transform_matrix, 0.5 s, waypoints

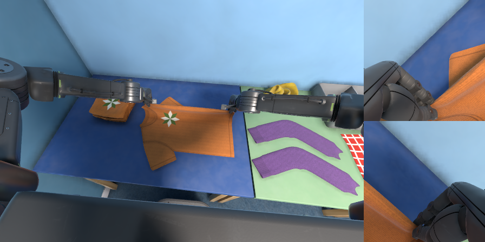R 555 -186 853, 0 0 -100, 100 -4 0, 0, tips 13 32 104, 18 42 106, 3 41 105, -11 38 102, -23 40 92. L 566 197 854, 0 0 -100, -100 3 0, 1, tips 13 -30 105, 18 -42 106, 5 -44 106, -11 -38 103, -24 -40 92. Base. Head 4 57. Camera 124 5 1412, 54 4 -84, 8 -100 0
right matrix: 0.036 0.999 0.002 0.555 0.999 -0.036 0.002 -0.186 0.002 0.001 -1.000 0.853; gripper: 0.000; thumb: 0.013 0.032 0.104; index: 0.018 0.042 0.106; middle: 0.003 0.041 0.105; ring: -0.011 0.038 0.102; little: -0.023 0.040 0.092
left matrix: -0.031 -1.000 0.002 0.566 -0.999 0.031 0.004 0.197 -0.004 -0.002 -1.000 0.854; gripper: 0.001; thumb: 0.013 -0.030 0.105; index: 0.018 -0.042 0.106; middle: 0.005 -0.044 0.106; ring: -0.011 -0.038 0.103; little: -0.024 -0.040 0.092
base: 0.000 0.000 0.000
head: 0.078 1.000

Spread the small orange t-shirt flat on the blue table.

right matrix: 0.036 0.999 -0.001 0.550 0.999 -0.036 0.002 -0.186 0.001 -0.001 -1.000 0.859; thumb: 0.018 0.070 0.081; index: 0.015 0.020 0.093; middle: 0.004 0.031 0.099
left matrix: -0.032 -0.999 0.000 0.561 -0.999 0.032 0.003 0.196 -0.003 0.000 -1.000 0.859; gripper: 0.000; thumb: 0.019 -0.070 0.080; index: 0.014 -0.019 0.092; middle: 0.004 -0.031 0.099; ring: -0.010 -0.039 0.103
